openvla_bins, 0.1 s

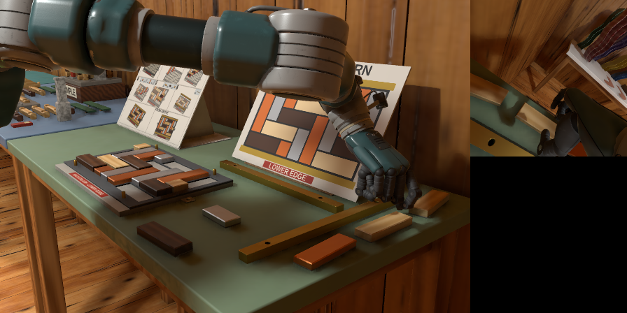R 263 89 855, 2 96 27, 61 21 -77, 27, tips 16 17 107, 16 76 108, 7 44 74, -10 40 65, -21 39 60. Base. Camera 1232, -2 -96 -29

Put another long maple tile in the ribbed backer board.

128 130 128 128 128 128 73 128 128 128 128 128 128 128 128 128 128 128 128 128 128 128 128 128 128
